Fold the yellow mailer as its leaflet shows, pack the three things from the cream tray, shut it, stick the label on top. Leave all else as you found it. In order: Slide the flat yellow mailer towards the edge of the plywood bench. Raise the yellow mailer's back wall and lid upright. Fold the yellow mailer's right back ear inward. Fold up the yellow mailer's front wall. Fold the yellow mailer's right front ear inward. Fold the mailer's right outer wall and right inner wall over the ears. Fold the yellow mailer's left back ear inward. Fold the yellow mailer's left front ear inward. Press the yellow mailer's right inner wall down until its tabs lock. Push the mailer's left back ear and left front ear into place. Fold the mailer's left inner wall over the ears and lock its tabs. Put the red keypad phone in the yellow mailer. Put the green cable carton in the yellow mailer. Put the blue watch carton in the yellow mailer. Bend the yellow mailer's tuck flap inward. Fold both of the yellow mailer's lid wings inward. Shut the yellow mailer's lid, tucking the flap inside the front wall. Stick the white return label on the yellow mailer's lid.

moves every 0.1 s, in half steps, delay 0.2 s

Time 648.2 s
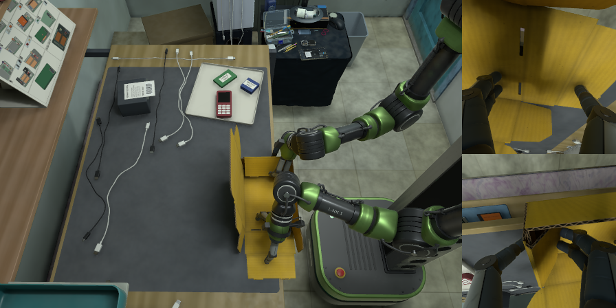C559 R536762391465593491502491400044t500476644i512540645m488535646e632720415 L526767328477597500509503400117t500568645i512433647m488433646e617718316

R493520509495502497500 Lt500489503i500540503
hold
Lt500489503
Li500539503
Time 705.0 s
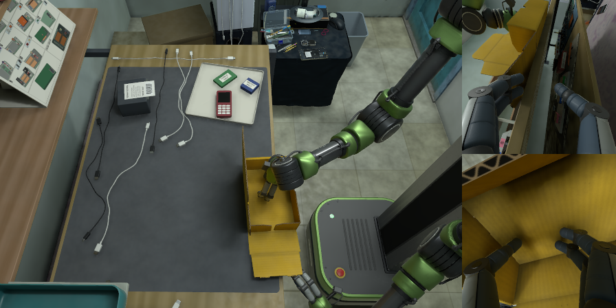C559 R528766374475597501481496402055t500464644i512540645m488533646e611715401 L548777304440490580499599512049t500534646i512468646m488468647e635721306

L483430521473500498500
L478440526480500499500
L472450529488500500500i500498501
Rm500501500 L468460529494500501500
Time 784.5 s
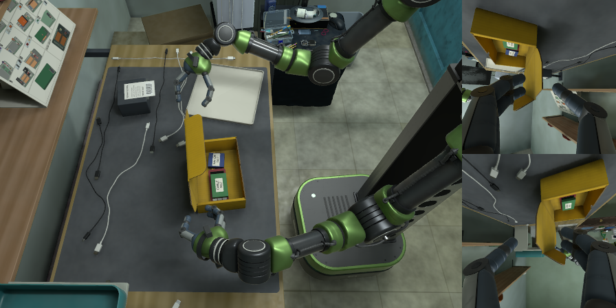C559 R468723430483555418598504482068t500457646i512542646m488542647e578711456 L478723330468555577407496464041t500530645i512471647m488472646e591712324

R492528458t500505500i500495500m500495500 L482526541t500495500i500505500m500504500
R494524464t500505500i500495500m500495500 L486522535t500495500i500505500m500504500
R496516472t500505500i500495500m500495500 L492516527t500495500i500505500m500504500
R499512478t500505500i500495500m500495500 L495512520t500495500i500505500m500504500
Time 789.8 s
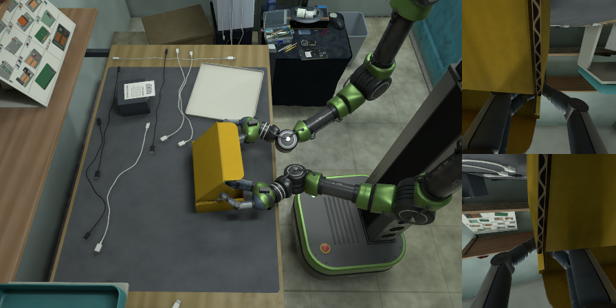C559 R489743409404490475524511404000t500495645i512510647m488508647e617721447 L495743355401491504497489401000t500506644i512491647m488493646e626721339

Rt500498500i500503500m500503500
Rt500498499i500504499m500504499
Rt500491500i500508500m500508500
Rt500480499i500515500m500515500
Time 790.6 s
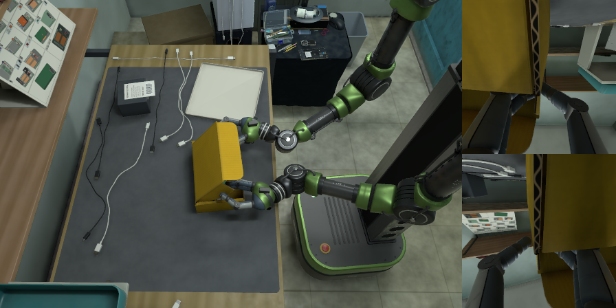C559 R488743409404490475524511404030t500475645i512524647m488522647e617721447 L495743355401490504497489401000t500506645i512492647m488493646e625721339

hold
R524500507
R565506516
R582502535494502494500
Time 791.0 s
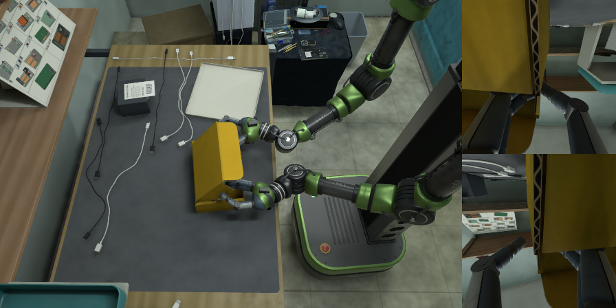C559 R488743409404490475524511404040t500470645i512527647m488527647e617721447 L495743355401490504497489401000t500506645i512492647m488493646e625721339

R565490554481504487500
R536468564471506480500 Li500526486
R520452561466506474500
R517436543464506472500
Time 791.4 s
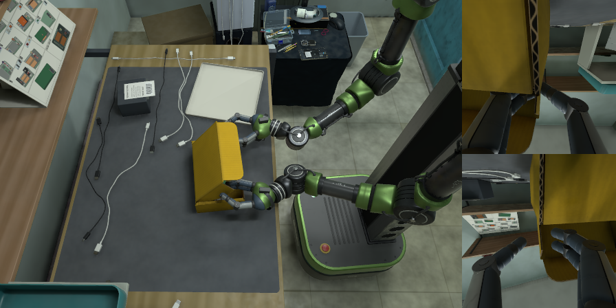C559 R499743414403493476524507403039t500471646i512527647m488527647e626720453 L495743355401490504497489401000t500506645i512492647m488493646e625721339

R519422517464506472500
R520414493462506472500
R519414477462506472500
R516424463462506472500
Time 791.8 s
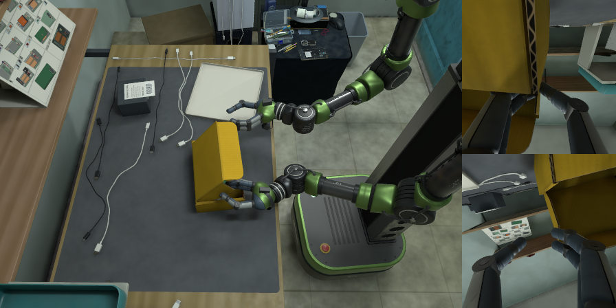C559 R502734422402504480519483403039t500471646i512527647m488527647e635719457 L495743355401490504497489401000t500506645i512492647m488493646e625721339

R511436449464506472500
R504452438464506472500
R502466430464506470500
R498476426464506470500
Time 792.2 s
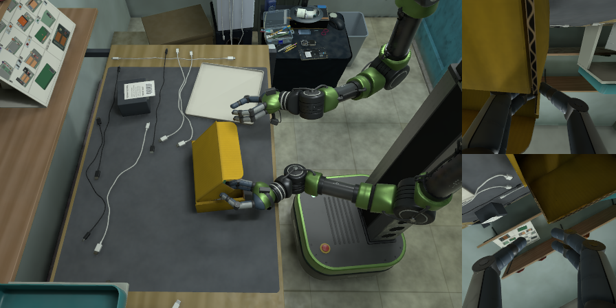C559 R504721417403515482511460409039t500471646i512527647m488527647e632719457 L495743355401491504497489401000t500506645i512492647m488493646e625721339

R498482424464504470500
R496484424462504472500
R496484426462506472500
R494484428464506472500
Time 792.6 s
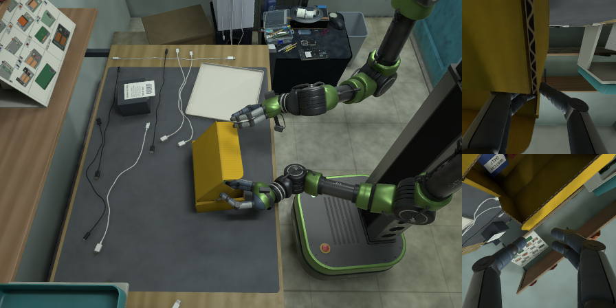C559 R504716405406528481499441419039t500471646i512527647m488527647e621721450 L495743355401491504497489401000t500506645i512492647m488493646e625721339

R494484428464506472500
R494488428464506470500 Lt500480489i500526484
R496494430464506470500
R496502432464506470500
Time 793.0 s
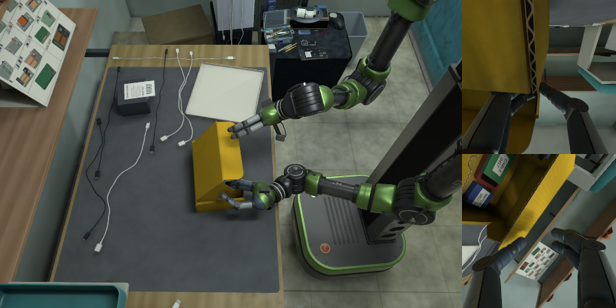C559 R503714392411538477485426435039t500471646i512527647m488527647e610720441 L495743355401491504497489401000t500506645i512492647m488493646e625721339

R498514434464506472500
R499528448469504476500
R498542470
R499542490
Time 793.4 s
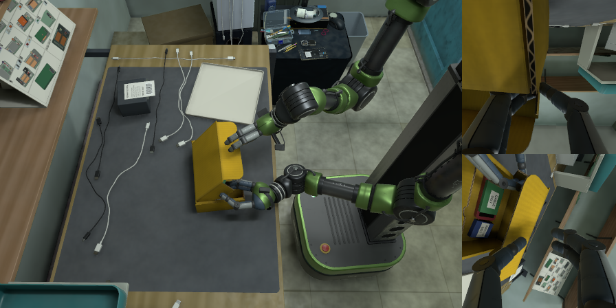C559 R502715380417548471469418452039t500471646i512527647m488527647e601718434 L495743355401491504497489401000t500506645i512492647m488493646e625721339

R500528498
hold
Rt500497500
hold
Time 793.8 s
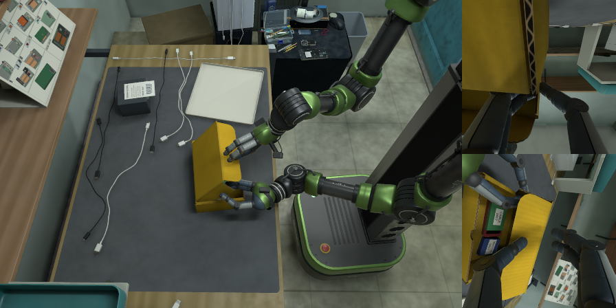C559 R502721376420551468463416460037t500473645i512527647m488527647e600718434 L495743355400491504497489401000t500506645i512492647m488493646e625721339

hold
Rt500496501 Lt500490496i500514494m500507497
Lt500501500i500501500m500501500
Lt500502500i500499500m500499500
Rt500496501 Lt500502500i500498500m500497500
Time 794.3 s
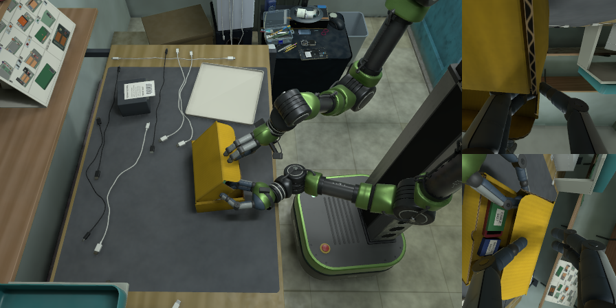C559 R502721376420551468463416459038t500472645i512527647m488527647e600718434 L495743355400491504498489401000t500507645i512492647m488492646e625721339

Lt500503499i500497499m500496499
Lt500508500i500492499m500492500
Lt500519500i500484499m500484500
Lt500518501i500484500m500484501
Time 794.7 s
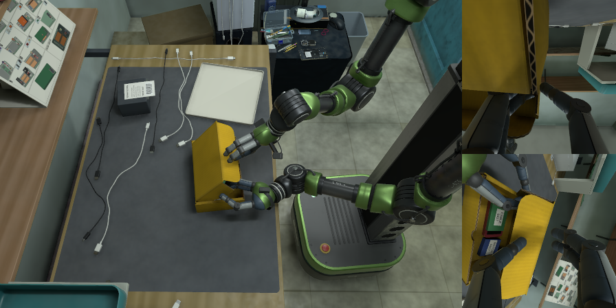C559 R502721376420551468463416459039t500471646i512527647m488527647e600718434 L495743355401491503498488401004t500510645i512489647m488489646e625721339

hold
Lt500505500
Li500498500
hold
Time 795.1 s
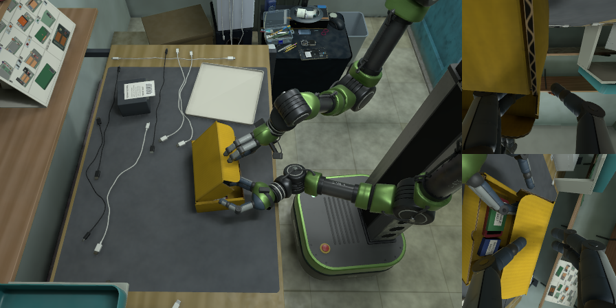C559 R502721376420551468463416459039t500471646i512527647m488527647e600718434 L495743355401491503498488401038t500528645i512473647m488474647e625721339

L526500500
L566506498
L585504487504502492500
Rt500497500 L568498468513504479500
L539486454518508469500
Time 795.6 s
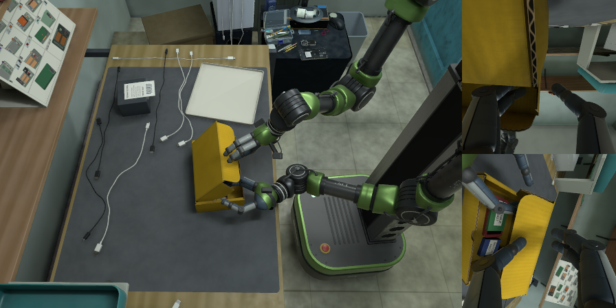C559 R502721376420551468463416459039t500471646i512527647m488527647e600718434 L498743355400491503498488401039t500529645i512472647m488473647e628721338

Rt500498500 L519482445522510463500
L507480446524512461500
Rt500499500 L495478448524510461500
L479478457524510461500
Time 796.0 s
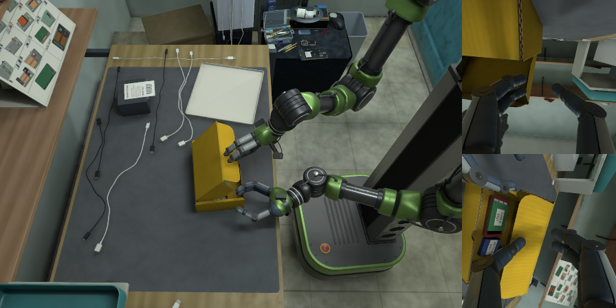C559 R502721376420551468463416459040t500470645i512527647m488527647e600718434 L507743348400506507493498400040t500529645i512472647m488473647e642719332

L462478472524510461500
Rt500500501 L449478485524512461500
L444480495524512461500
L442482499524512459500
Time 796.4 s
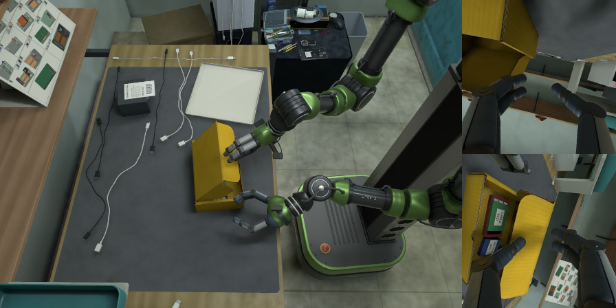C559 R502721376420551468463416459040t500470645i512527647m488527647e600718434 L504740340405528515489515402040t500529645i512472647m488473647e644719335

L442482503526512458500
R502500500t500499500 L440482503526514458500
L440482503524514459500
L442482509524512459500
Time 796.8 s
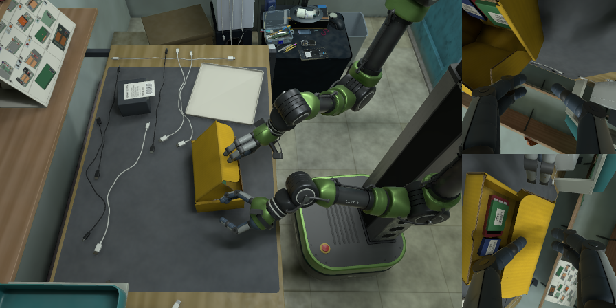C559 R502721376420551468463416459039t500471646i512527647m488527647e600718434 L494737340415546526488532406040t500529645i512472647m488473647e629721338

Rt500499500 L445484517524512459500
L454484529524512459500
L462484538524512459500
Rt500499500 L470484544524512459500
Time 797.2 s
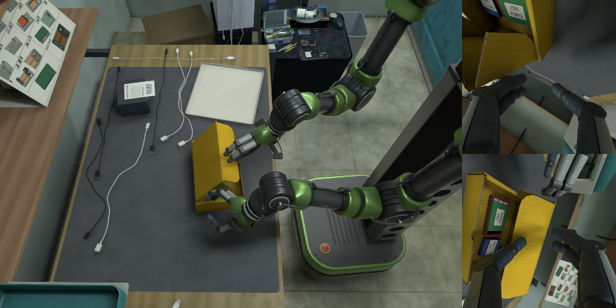C559 R502721376420551468463416459039t500471646i512527647m488527647e600718434 L484735341430560540491548413040t500529645i512472647m488473647e607719337

L477486547524512459500
L479488549524512459500
L479490549524512459500
L479490549524510459500
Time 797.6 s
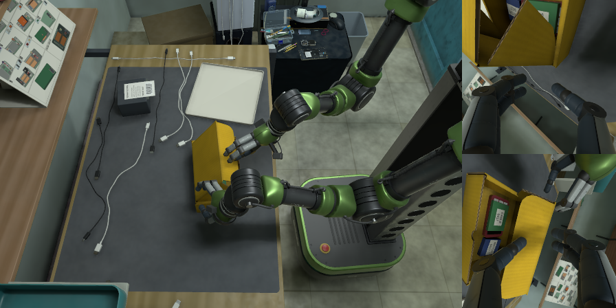C559 R502721376420551468463416459039t500471646i512527647m488527647e600718434 L479733349449568553498561421040t500529645i512472647m488473647e589713336

L481492549524510459500
L485494551522510465500
L489496553516508473500
L499502554509504483500
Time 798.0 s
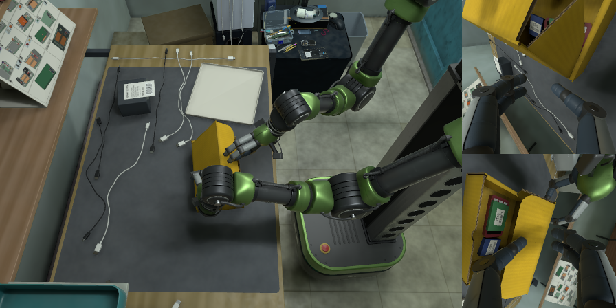C559 R502721376420551468463416459039t500471645i512527647m488527647e600718434 L475732357470569566510571430040t500529645i512472647m488473647e574704336

Rt500498500 L513510551504502492500
L520514541
hold
hold
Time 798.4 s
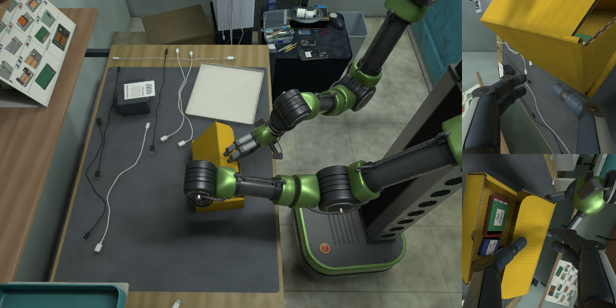C559 R502721376420551468463416459039t500472645i512527647m488527647e601718434 L475732366481567572517574435040t500529645i512472647m488473647e567699338

hold
hold
hold
R494506500 L502500502500502500500
R488514501 L502500504t500501501
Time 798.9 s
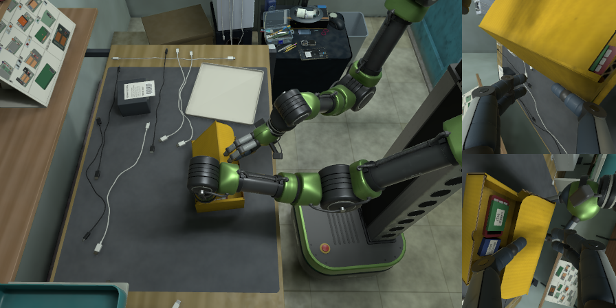C559 R502721376420551468463416459039t500471645i512527647m488527647e600718434 L476734369482567572517574435039t500529645i512472647m488473647e569700339

R486526501 L504502504500504500500
R490538501t500498501 L508504504
R496550502 L514508503
R502558502500502500500 L520512505
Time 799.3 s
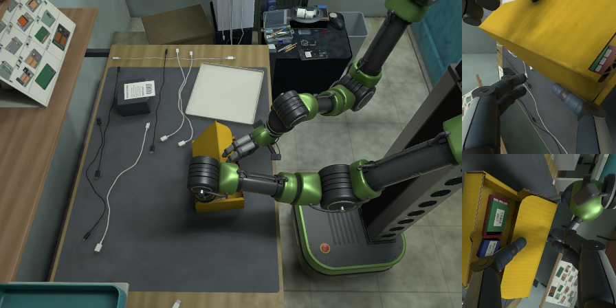C559 R501723375420551468463416459039t500471645i512527647m488527647e600718434 L476734369482567572516574435039t500528645i512472647m488473647e568700339

R504560500504502496500 L522516505
R506560500510500491500 L524520505
R502562498515500485500 L522524505t500503500
R500554496517502485500t500501500i500502502m500499500 L518528503t500505501
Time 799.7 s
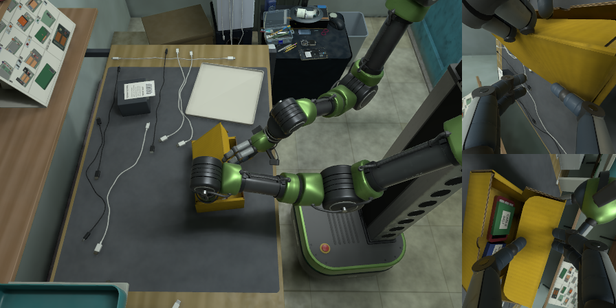C559 R501731376420550468463416460041t500471646i512529645m488528647e603719436 L479735370482567572515574434038t500527646i512472647m488473647e570701339

R504542496517502485500t500506498i500501501m500497499 L516528503
R508532500515502487500t500509498i500502502m500495499 L516522503t500508501
R508522502t500505499m500496499 L514516501
R506514502506502494500t500501500m500499500 L510512501t500509501
